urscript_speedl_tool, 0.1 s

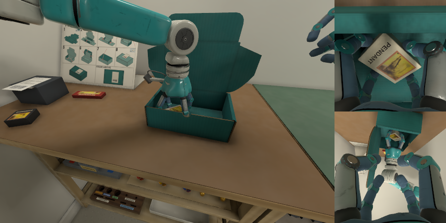R 307 38 284, -73 64 24, -60 -44 -67, 37, tips 0 -28 122, 23 0 122, 0 23 122, -24 0 122. L 25 241 341, -1 100 0, -47 -1 88, 50, tips 0 33 123, 42 0 123, 0 -31 123, -42 0 123. Base. Head 13 34. Camera 257, 0 56 83, 100 0 0

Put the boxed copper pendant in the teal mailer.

speedl(in_tool([0.000, 0.000, 0.000, 0.00, 0.00, 0.00]), a=5) # right
rq_move(166) # right
set_thumb([0.000, 0.000, 0.000]) # right
set_index([0.000, 0.000, 0.000]) # right
set_middle([0.000, 0.000, 0.000]) # right
set_ring([0.000, 0.000, 0.000]) # right
speedl(in_tool([-0.003, 0.002, -0.001, 0.00, 0.00, 0.00]), a=5) # left
rq_move(183) # left
set_thumb([0.000, 0.025, 0.008]) # left
set_index([0.029, 0.000, 0.008]) # left
set_middle([0.000, -0.035, 0.014]) # left
set_ring([-0.044, 0.000, 0.012]) # left
set_base([0.000, 0.000, 0.00])
set_head([0.00, 0.00])
